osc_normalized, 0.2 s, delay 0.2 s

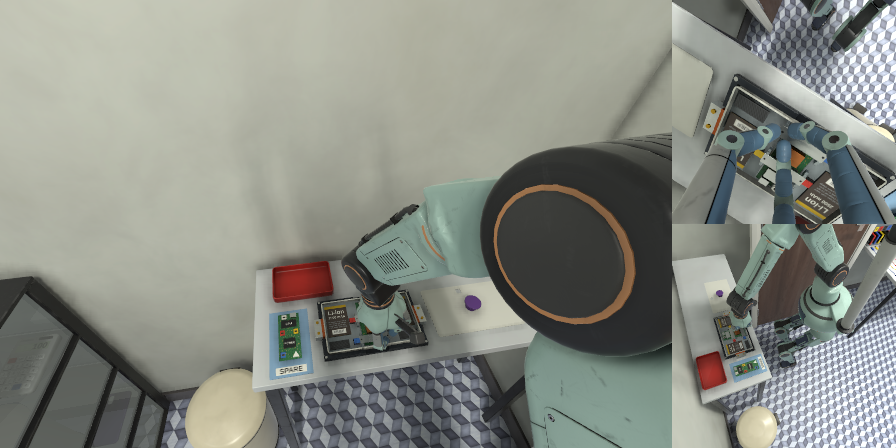R 393 134 829, 5 -20 -98, -23 95 -21, 11, tips 0 -13 146, 12 7 147, -13 7 147. Base. Camera 58 217 1459, 73 6 -68, 8 -100 0

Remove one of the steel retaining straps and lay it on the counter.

[0.000, 0.000, 0.000, 0.000, 0.000, 0.000, 1.00, 0.000, 0.023, 0.002, -0.014, -0.006, 0.001, 0.000, 0.000, 0.000, 0.000, 0.000, 0.000]
